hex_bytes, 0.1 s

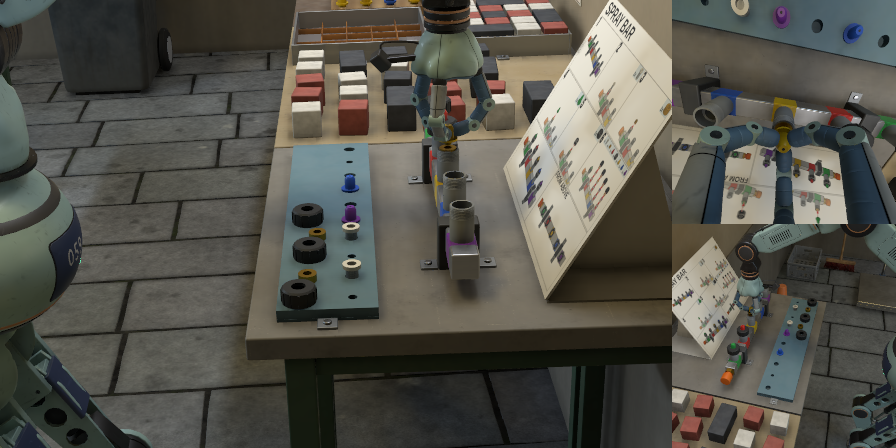R 129 524 1422, 1 100 0, 34 -1 94, 11, tips 0 -14 131, 11 6 132, -11 6 132. Base. Camera 647, -2 41 91, 100 4 0

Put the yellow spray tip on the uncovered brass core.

801800827800800800FFF800800800800800800800800800800800800
